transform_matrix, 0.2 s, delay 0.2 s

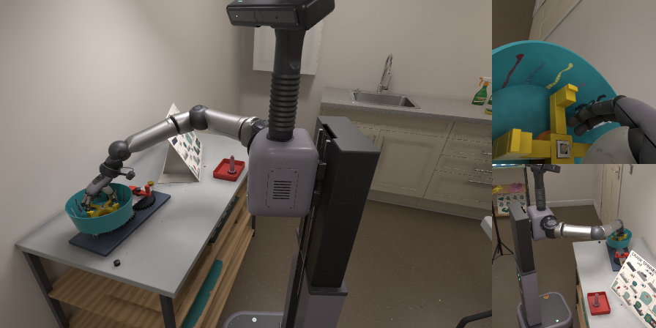R 615 -105 115, -1 -1 -100, 77 63 -1, 56, tips 13 5 104, 20 73 105, 6 73 105, -8 34 55. Base. Camera 136 623 688, 0 -88 -47, -100 -1 3
matrix: -0.633 0.774 -0.011 0.615 0.774 0.633 -0.007 -0.105 0.001 -0.012 -1.000 0.115; gripper: 0.056; thumb: 0.013 0.005 0.104; index: 0.020 0.073 0.105; middle: 0.006 0.073 0.105; ring: -0.008 0.034 0.055
base: 0.000 0.000 0.000

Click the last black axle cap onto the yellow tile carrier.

matrix: -0.605 0.796 -0.004 0.603 0.796 0.605 -0.003 -0.086 0.000 -0.005 -1.000 0.158; gripper: 0.039; thumb: 0.013 0.017 0.104; index: 0.020 0.061 0.105; middle: 0.006 0.061 0.105
